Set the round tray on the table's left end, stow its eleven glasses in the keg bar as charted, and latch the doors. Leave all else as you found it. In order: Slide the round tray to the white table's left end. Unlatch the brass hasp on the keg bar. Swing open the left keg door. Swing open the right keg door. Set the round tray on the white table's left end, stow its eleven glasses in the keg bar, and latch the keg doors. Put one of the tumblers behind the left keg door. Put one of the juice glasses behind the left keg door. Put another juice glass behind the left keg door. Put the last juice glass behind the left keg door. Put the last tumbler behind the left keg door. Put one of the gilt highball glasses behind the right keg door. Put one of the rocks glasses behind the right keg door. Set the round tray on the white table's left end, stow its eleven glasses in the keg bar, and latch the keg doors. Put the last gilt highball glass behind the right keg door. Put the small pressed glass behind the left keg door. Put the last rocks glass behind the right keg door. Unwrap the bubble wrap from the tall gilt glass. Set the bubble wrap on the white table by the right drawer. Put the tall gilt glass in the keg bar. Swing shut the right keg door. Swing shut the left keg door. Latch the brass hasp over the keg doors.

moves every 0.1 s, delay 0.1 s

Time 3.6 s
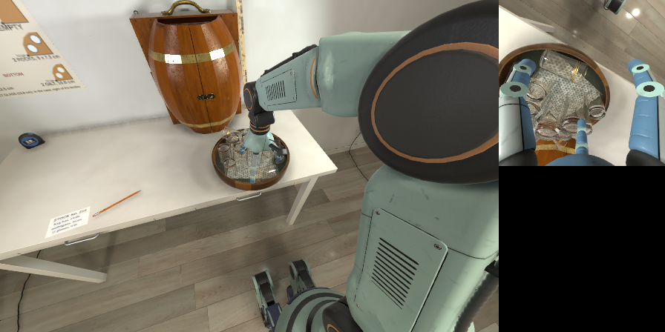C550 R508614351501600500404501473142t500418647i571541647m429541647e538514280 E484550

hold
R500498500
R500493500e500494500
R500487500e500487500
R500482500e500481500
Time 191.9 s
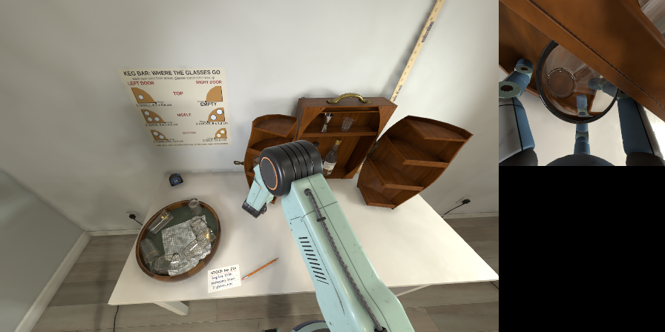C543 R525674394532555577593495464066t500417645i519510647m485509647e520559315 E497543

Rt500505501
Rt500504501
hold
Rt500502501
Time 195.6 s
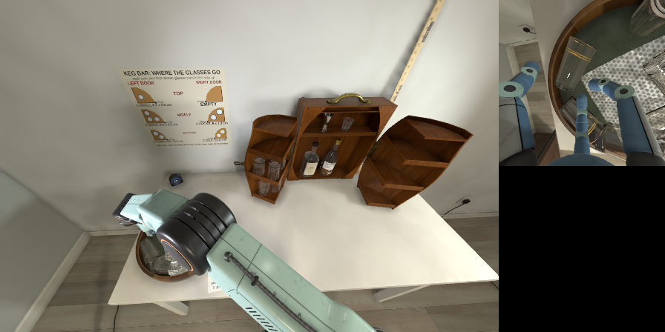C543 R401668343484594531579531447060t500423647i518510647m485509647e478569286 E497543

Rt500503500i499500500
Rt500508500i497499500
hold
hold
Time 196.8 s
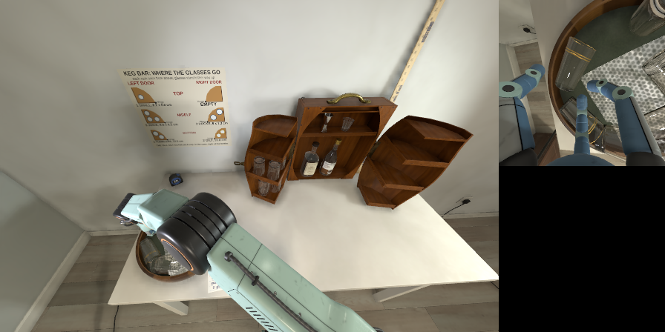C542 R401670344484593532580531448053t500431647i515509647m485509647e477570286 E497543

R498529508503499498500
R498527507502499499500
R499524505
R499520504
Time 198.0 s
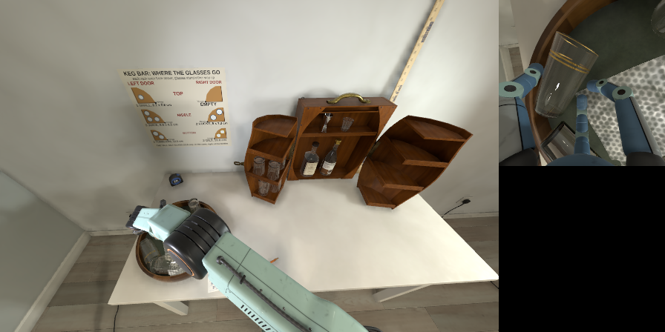C542 R400686348485592536581532451055t500429648i515509647m485509647e474585288 E497543

Rt500513500
Rt500515501i494496500m506496500
Rt500520501i495497499m504498499
Rt500524501
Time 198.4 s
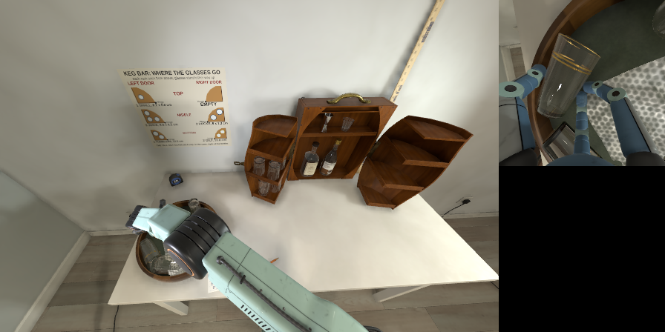C542 R399686348484592536581533451040t500435648i509505647m492505647e474585288 E497543

Rt500524500
R502504499499501498500t500524499i498497499m502497499
Rt500524499i497494499m503494499
Rt500525498i497490497m504491498
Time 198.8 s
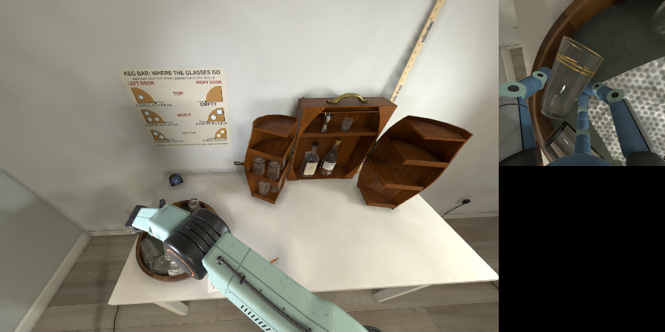C542 R399686348485592536580533450037t500441648i508508648m492508648e474585288 E497543

Ri496487496m504488496
R503505499i495485494m505485494
Ri493484493m506485493
hold
R502502499
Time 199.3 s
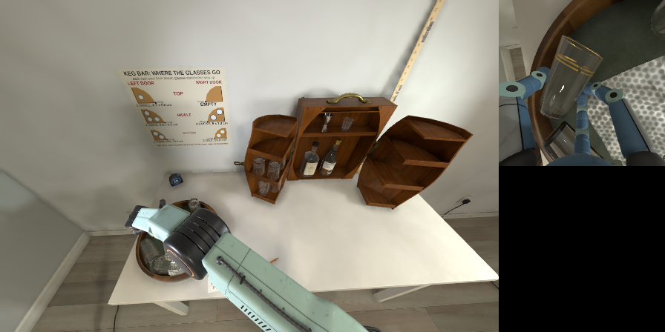C542 R400686348485592536581532450036t500440647i507505647m492505647e474585288 E497543

R502489499
R502474499499500498500
R507464498500498497500
R515464496500496494500
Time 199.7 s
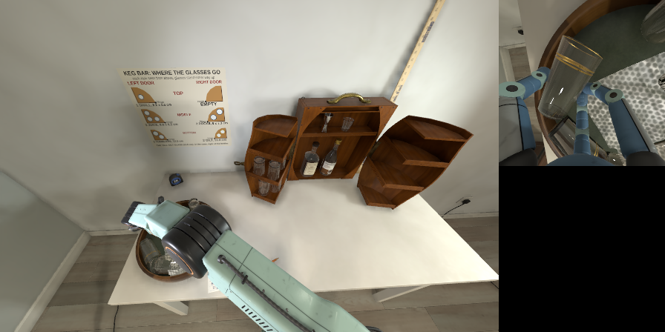C543 R401677347487593535582530451036t500440647i507505647m492505647e476578287 E497543

R527471494499493489500
R538480491499490485500
R546485490499489482500
R550487489498488481500
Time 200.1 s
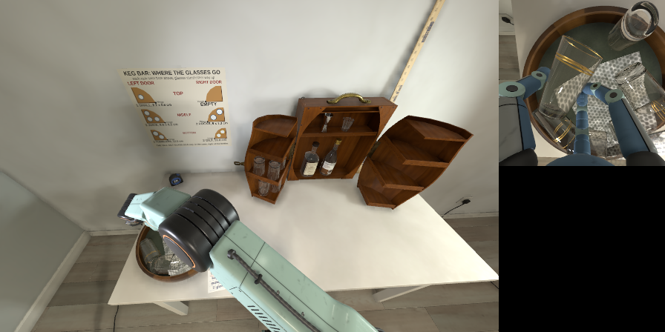C543 R417667344501594534592512463036t500440647i507505647m492505647e481563286 E497543

R552487489497488482500
R553487490497488482500
R553486491498488482500
R551487492497489483500
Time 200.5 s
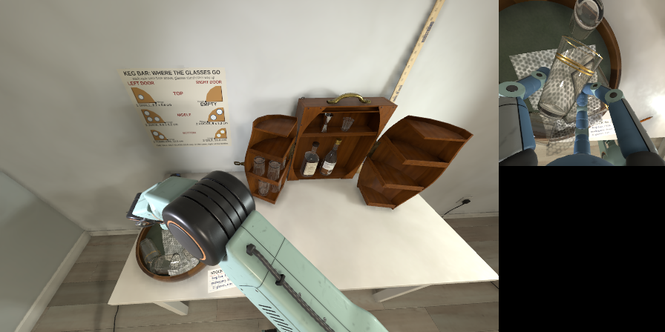C543 R440661339519592533597487480036t500440647i507505647m492505647e488551284 E497543

R552487493497489483500
R552487495497488483500
R552487496496488484500
R553488498496489484500
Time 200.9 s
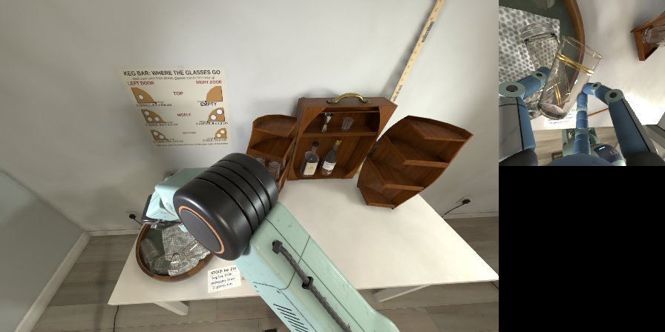C542 R462656337535588533593464498036t500440647i507505647m492505647e495542283 E497543

R555489500496488484500
R554490502495487484500
R553492504495487485500
R554494507495487485500
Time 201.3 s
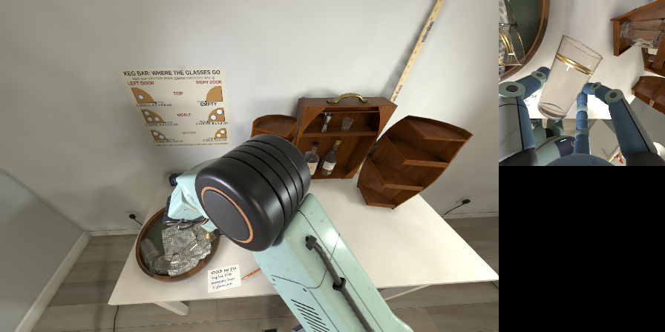C542 R486651338547581536581445518036t500440647i507505647m492505647e503535283 E497543

R554497509494487485500
R552500511494488486500
R551503513493487486500
R552505515492487486500
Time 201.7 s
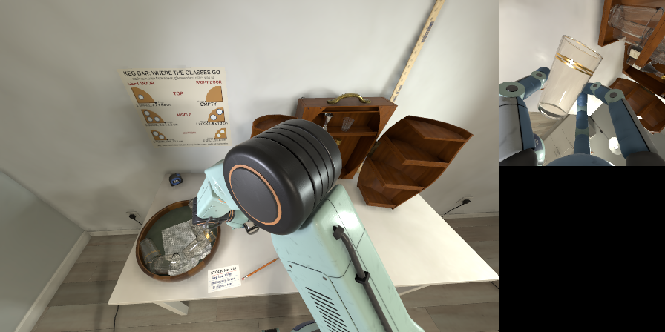C542 R509651342556573538562432539036t500440647i507505647m492505647e511533287 E497543

R550508517492487486500
R550511517492488486500
R551514517491488485500
R550514517490488485500
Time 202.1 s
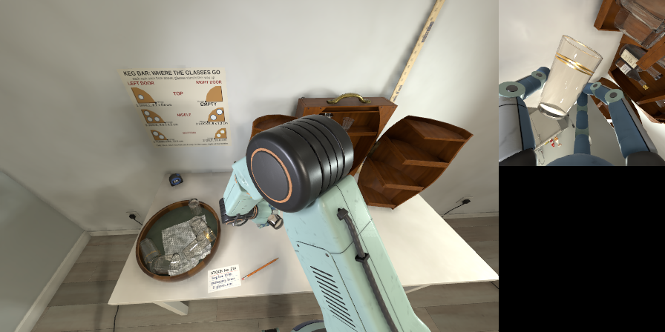C542 R531655350563566541539428557036t500440647i507505647m492505647e516536295 E497543

R550515516489489485500
R549516515489489485500
R550516514490489484500
R550515513490489484500
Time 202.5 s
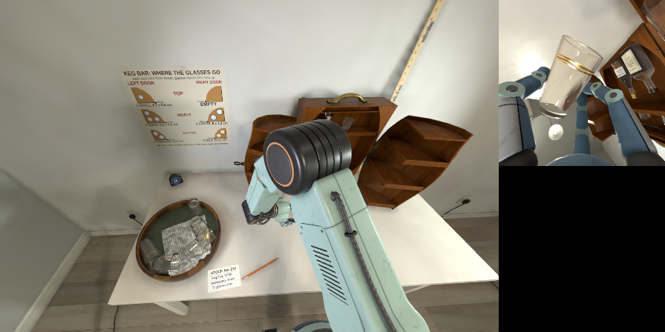C543 R553661356571557542511433573036t500440647i507505647m492505647e523544306 E497543

R550514513489489483500
R551514514488489482500
R551513514489489482500
R552511515490489482500
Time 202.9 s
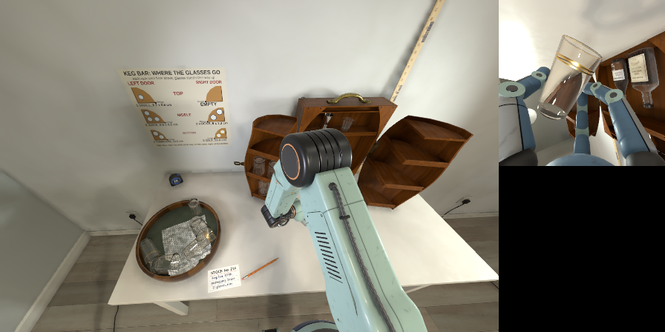C543 R575667362577545545482447583036t500440647i507505647m492505647e533554316 E497543

R551509516491489483500
R552508517491489483500
R552507518491489484500
R552505518492489485500
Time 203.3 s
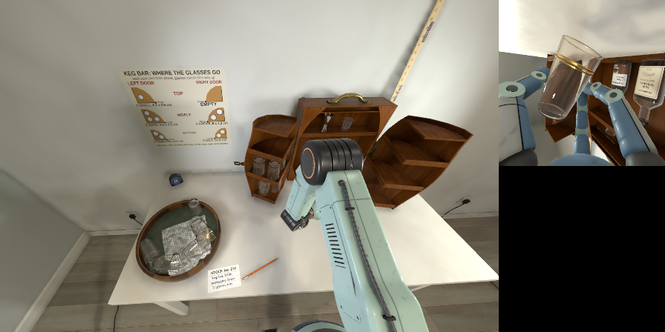C543 R597670370579533552458466584036t500440647i507505647m492505647e548563323 E497543

R552503518494489486500
R552501518494490488500
R553498517495491490500
R553496514495491490500
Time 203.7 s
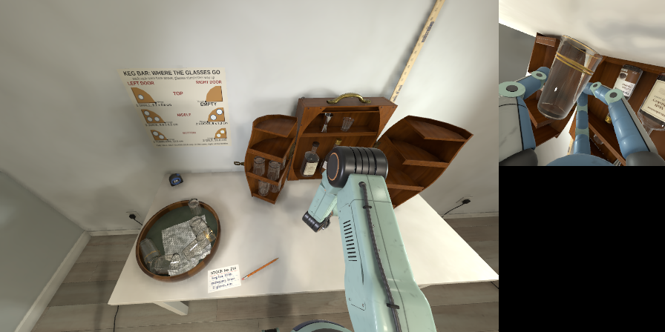C543 R620670378575524561441483579036t500440647i507505647m492505647e568570325 E497543

R553495511495492490500
R552494508496493491500
R534496504497495494500
R513498502
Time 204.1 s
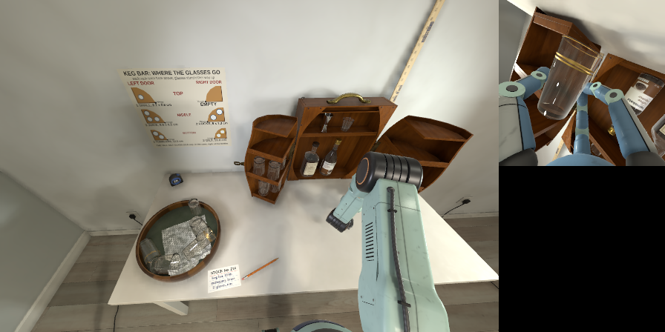C542 R639668381572519567432496574036t500440647i507505647m492505647e583572321 E497543

hold
hold
R505502505499500501500
R509503510497500502500
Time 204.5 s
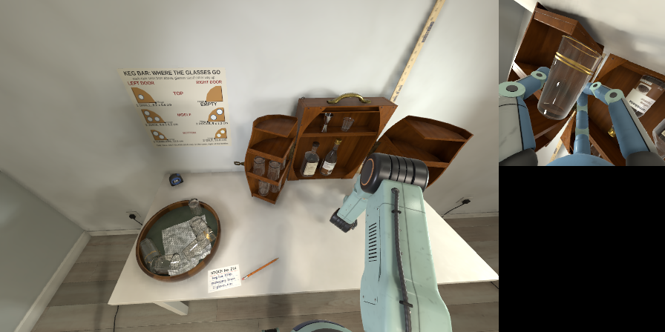C542 R641668382571520567432497573036t500440647i507505647m492505647e584572321 E497543

R513502514
R514501515498500501500
R516501516
R518500516
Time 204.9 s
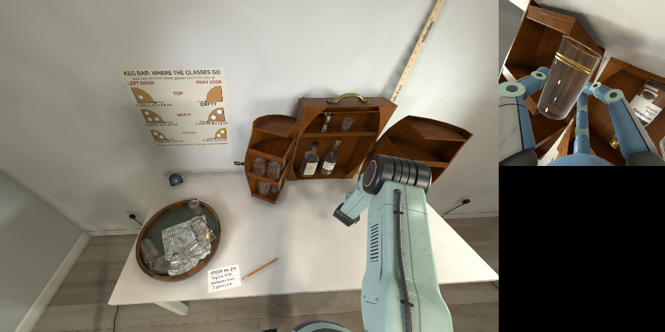C543 R647669389571523566432498573036t500440647i507505647m492505647e587574320 E497543

R518500516
R518499517
R517499517
R518499516
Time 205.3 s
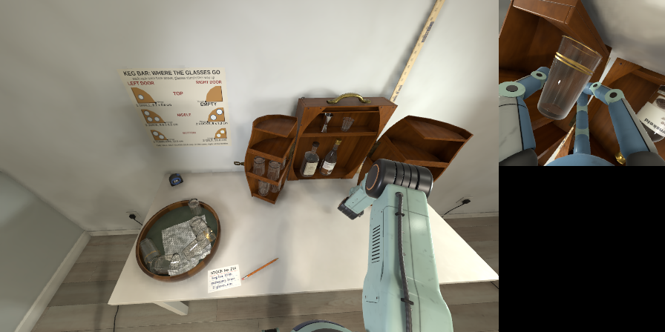C543 R655669396571523566432498573036t500440647i507505647m492505647e590578320 E497543

R518499516
R517499516
R515500514
R514499512
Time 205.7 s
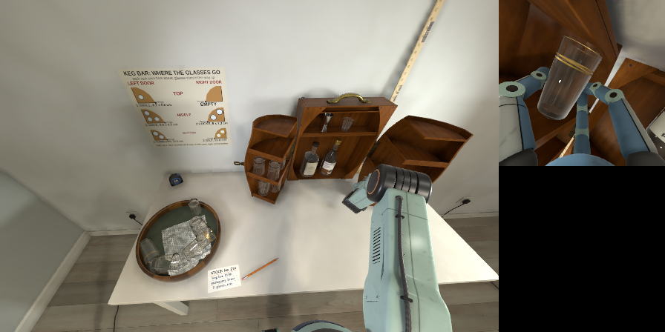C543 R662669403571523566432498573036t500440647i507505647m492505647e593582320 E497543

R511500510
R509500508
R505500505
R502501501
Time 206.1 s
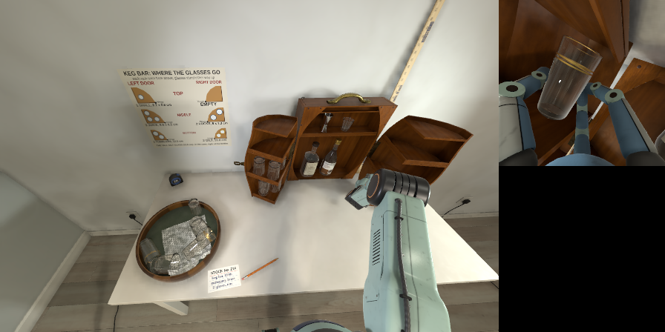C543 R666669406571523566432498574036t500440647i507505647m492505647e594585320 E497543

R500504500
R499507500
R499509500
R499509500
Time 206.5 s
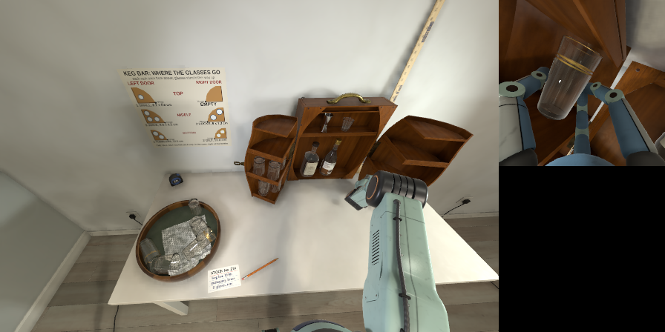C543 R666672406571523566432498573036t500440647i507505647m492505647e594588320 E497543

R499509500
R499508500
R499505500
hold
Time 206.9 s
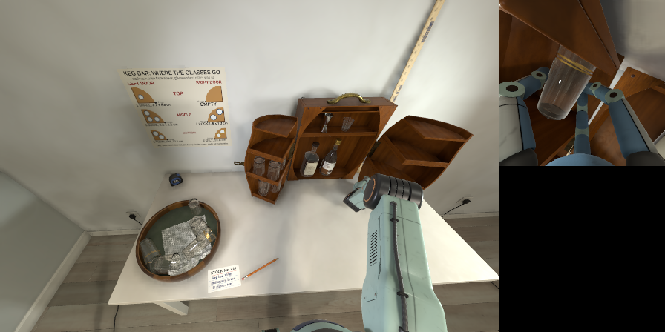C543 R666675407571523566432498573036t500440647i507505647m492505647e594591321 E497543

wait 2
Rt500493500i506503500m494503500
Rt500492500
Rt500491499i506503500m494503500
Rt500492499i506503499m493504500
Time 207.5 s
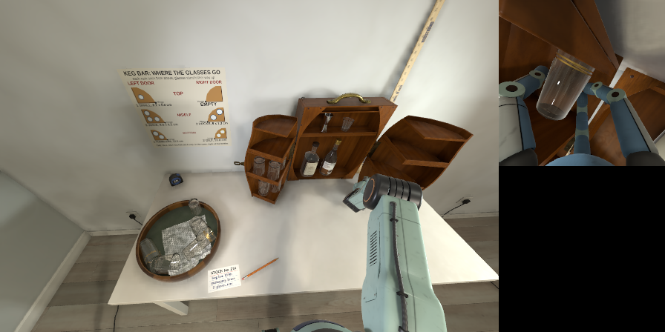C543 R666675406571523566432498573046t500434648i511507647m488507647e594591321 E497543

Rt500494500i506503500m496502500
Ri504501500m498501500
Rt500496500
Rt500495500
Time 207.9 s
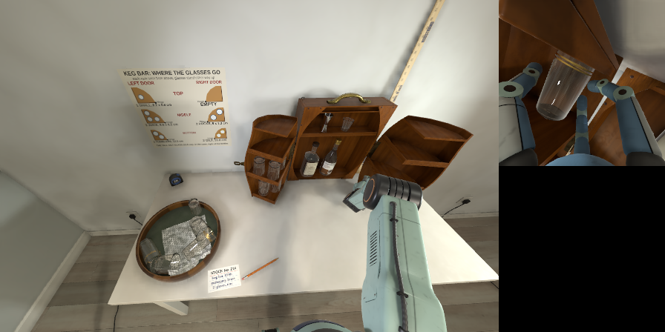C543 R666675406571523566432498573059t500426647i516510647m484510647e594591321 E497543

Rt500494499
Rt500495499
hold
hold
R492500493
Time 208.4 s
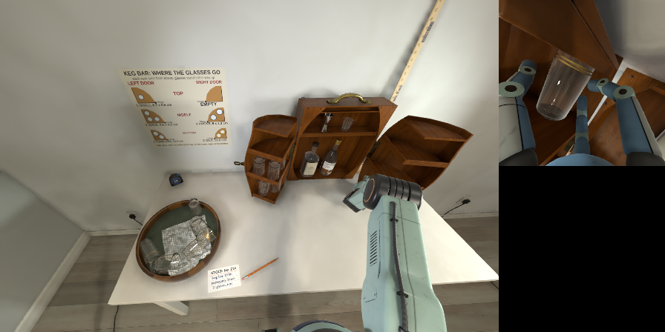C542 R666675406571523566432498573063t500419646i517510647m484510647e594591321 E497543

R483500486
R476500479
R471501475500500501500
R465501474500500503500
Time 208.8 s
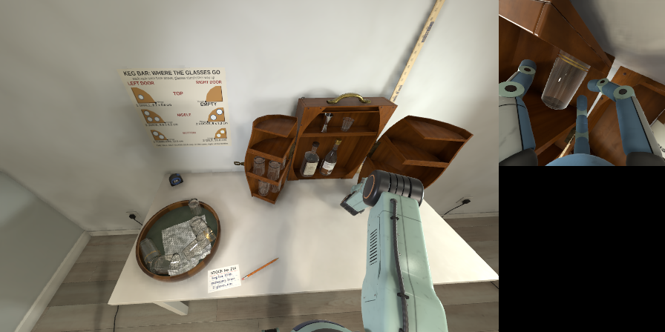C543 R658675399571524566432498573063t500419646i517510647m484510647e591584321 E497543

R460501475500499505500
R455502480500498510500
R452504485500498515500
R448504488499498519500
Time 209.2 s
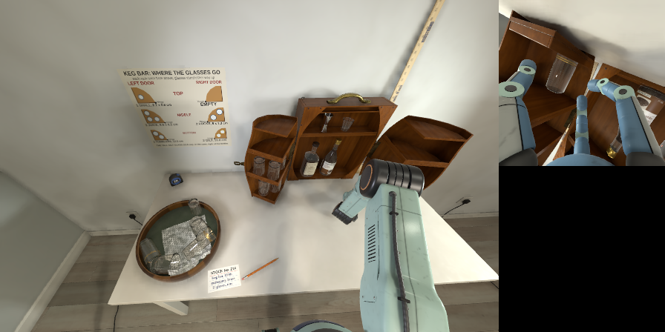C542 R640676390566532568431490572063t500419646i517510647m484510647e583573322 E497543

R447504490499498521500
R447502490498498522500
R446502490497498522500
R447500492496499522500
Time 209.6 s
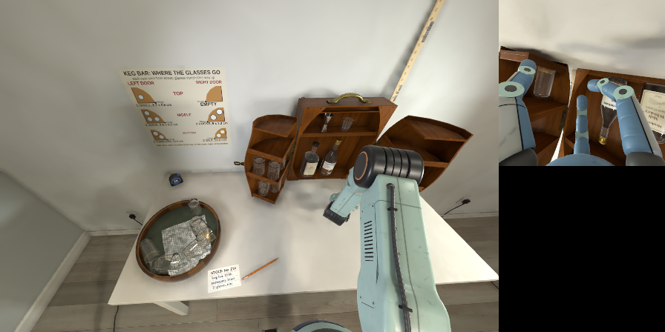C543 R617678385552551569435471571063t500419646i517510647m484510647e574561320 E497543

R445500493496500523500
R446499494495500523500
R445498495494500522500
R445497496492501521500
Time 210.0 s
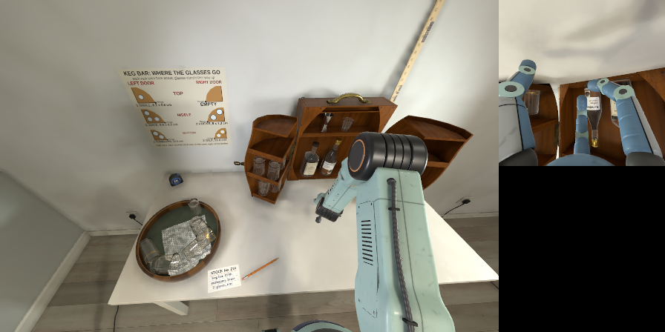C543 R593679381532569565448456573063t500419646i517510647m484510647e565551316 E497543

R446497496491501520500
R445497496490502520500
R445497495489503519500
R445496495488504517500
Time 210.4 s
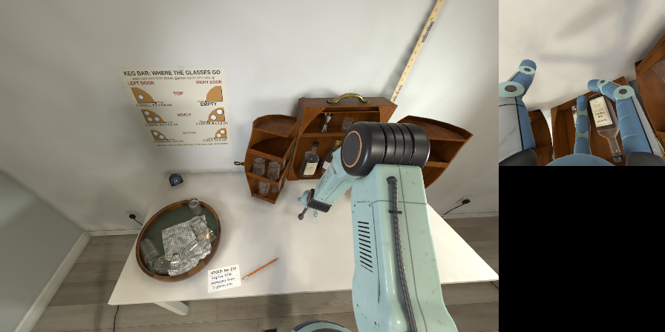C542 R569678379512583554464453580063t500419646i517510647m484510647e556545312 E497543

R445496494486506515500
R444496493485507513500
R444496493485508511500
R443496493485509508500
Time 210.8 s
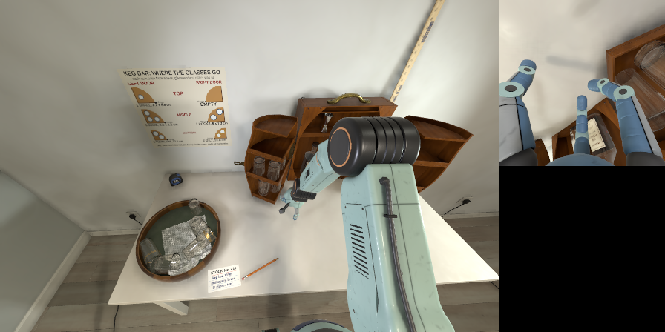C542 R546677375498593536481465592063t500419646i517510647m484510647e547542310 E497543

R443496493485510506500
R444496492486512505500
R445496491486513504500
R446497491487513502500
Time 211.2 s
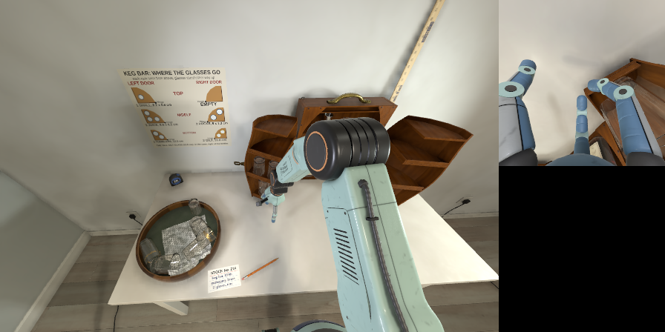C543 R521675371495599516499484599063t500419646i517510647m484510647e535544310 E497543

R446497493488514501500
R445496493488515500500
R445496494489516499500
R445496494491517499500
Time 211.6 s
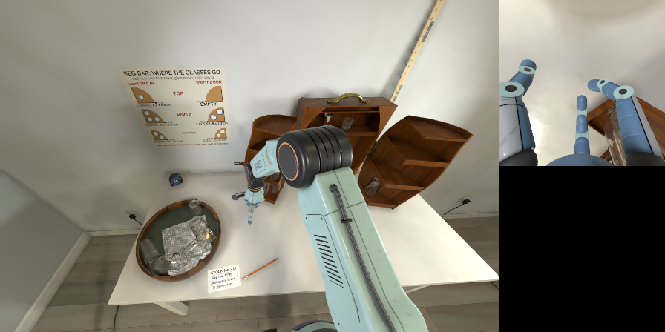C543 R498674367496600499521502598063t500419646i517510647m484510647e523551311 E497543

R446496495492517498500
R445495495492517498500
R445494495493517498500
R446493494494518497500
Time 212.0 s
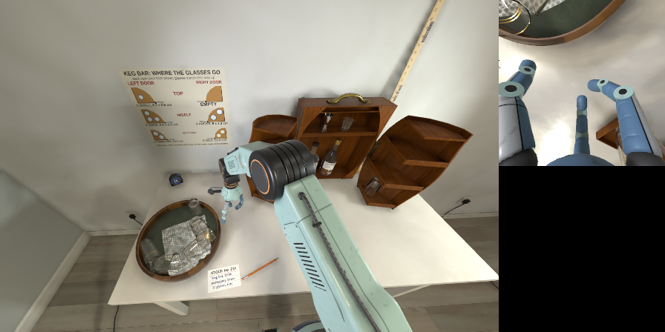C543 R474671364498599487546512588063t500419646i517510647m484510647e511561311 E497543

R446492492494519497500
R447491490494518497500
R451491488495517497500
R470495492497511498500
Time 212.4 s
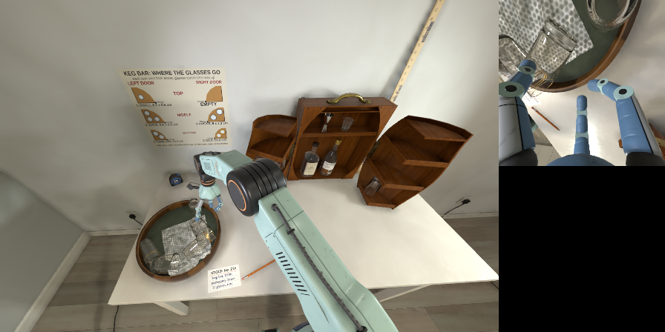C543 R451668361499598479568516571063t500419646i517510647m484510647e499574310 E497543

R489498497
hold
hold
hold
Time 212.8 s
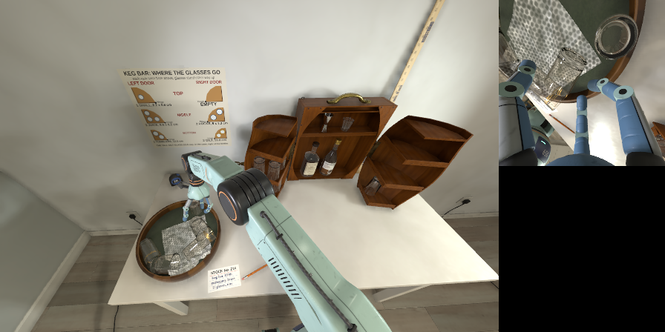C543 R446667359499597478573516566063t500419646i517510647m484510647e498576310 E497543

hold
R501512497501498502500
R501524494503496503500
R501527494503497502500
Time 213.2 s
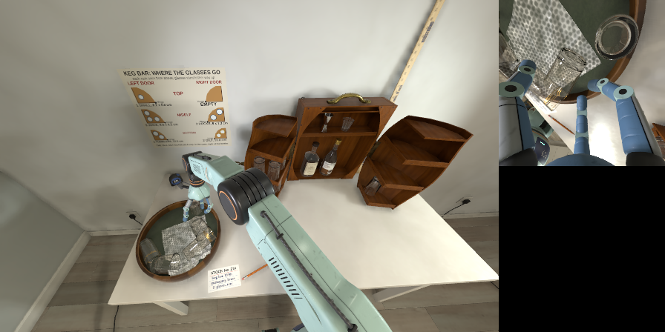C542 R446670358497598478572517568063t500419646i517510647m484510647e498575310 E497543

R500526495502498501500
R500523496
R500519498
R500515499
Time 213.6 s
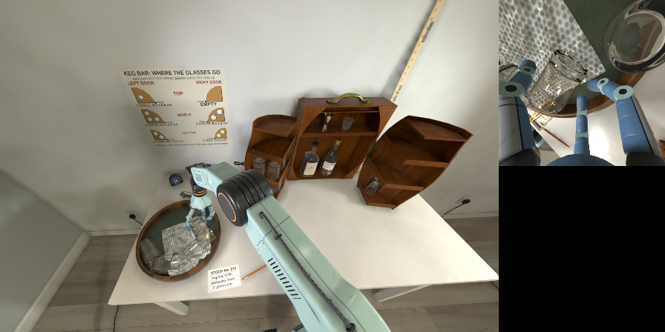C543 R446681356497598481569516570063t500419646i517510647m484510647e497578310 E497543

R500512499
R500507499
hold
hold
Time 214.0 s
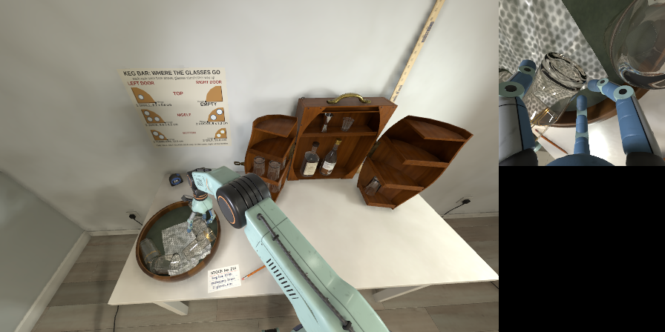C543 R446685356497598481569516570063t500419646i517510647m484510647e496580310 E497543

hold
hold
Rt500509501i494497501m506496500
Rt500510501
Rt500511501i494497500m506496500
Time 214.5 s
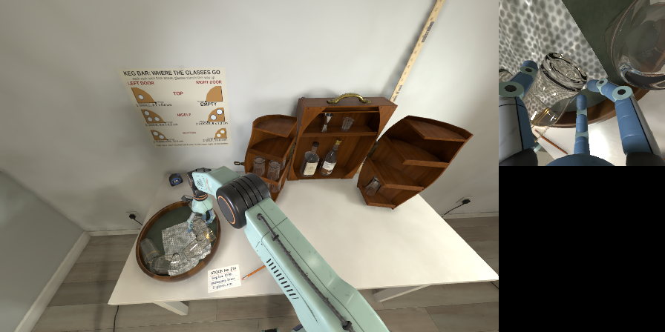C542 R446685356497598481569516570054t500425647i513508648m487507647e496580310 E497543

Rt500514501i494496499m506497499
Rt500516500
Rt500518500i494496498m507495498
Rt500520499i492493496m508492496
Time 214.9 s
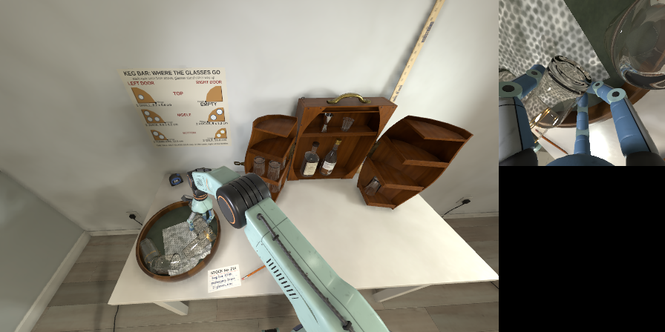C542 R446685356497598481569516570045t500435646i510509649m490509649e496580310 E497543

Rt500524499i491489495m508489495
Rt500526498i492486493m508485493
Rt500524499i493484493m507484493
Rt500522499
hold
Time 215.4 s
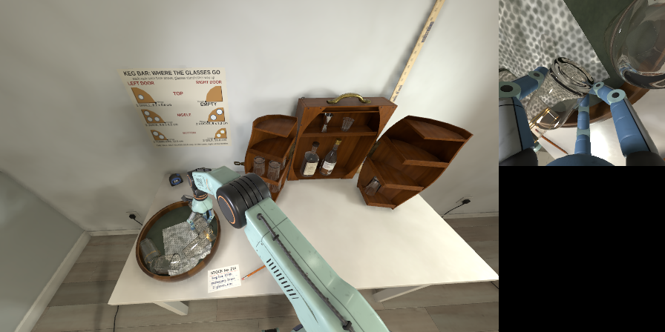C542 R446685356497598481569516570043t500437645i510509649m491509649e496580310 E497543

R499498500
R498485502
R497469504
R501459507501501501500
R508460510502503502500
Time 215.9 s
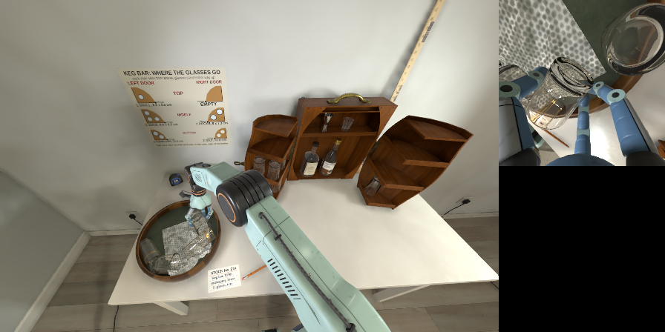C543 R446674358496598482570516570043t500437645i510509649m491510649e498574309 E497543

R520465516504505503500
R532472520506507503500
R542477520507509503500
R548480518508510504500
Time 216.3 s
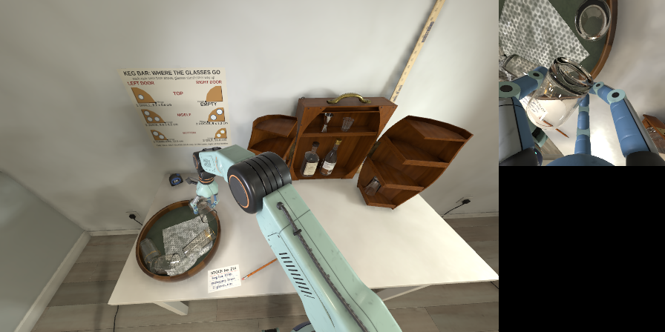C543 R458661366490599491576514564043t500437645i510509649m491510649e508558308 E497543

R550482514509510504500
R552483512509510503500
R553486508509510502500
R554488505509510501500
